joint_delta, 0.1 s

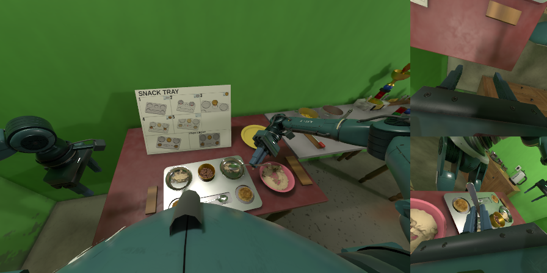R joints 75 47 -108 69 -27 97 3, 373 -218 109, -66 67 -34, 26 62 74, 8. L joints 92 80 -102 127 84 -82 -36, 342 326 142, 1 0 -100, -99 -11 -1, 70. Torso joints 400. Base. Camera 109 -8 549, 69 -7 -72, -10 -100 0

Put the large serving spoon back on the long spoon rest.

R507509501512497495505492
